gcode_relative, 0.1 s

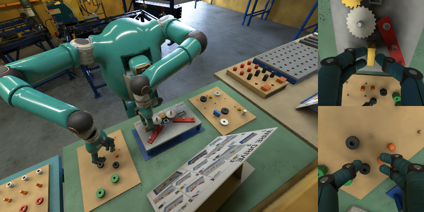R 445 -312 65, -1 0 -100, -69 72 1, 29, tips 0 -24 145, 12 22 147, -12 22 147. L 422 -96 100, -1 -1 -100, 100 2 -1, 14, tips 0 16 145, 12 -15 147, -12 -15 146. Base. Camera 809 -193 650, -62 26 -74, 46 89 -7

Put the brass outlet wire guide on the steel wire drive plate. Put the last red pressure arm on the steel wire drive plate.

T1 G91 G1 X0.0 Y0.0 Z0.0 A0.0 B0.0 C0.0 S28.9
T2 G91 G1 X2.7 Y16.8 Z6.9 A0.0 B0.0 C-3.5 S23.2
T2 M100 (thumb) 0.0 1.8 0.0
T2 M100 (index) 0.0 -2.6 -0.1
T2 M100 (middle) 0.0 -1.6 -0.1
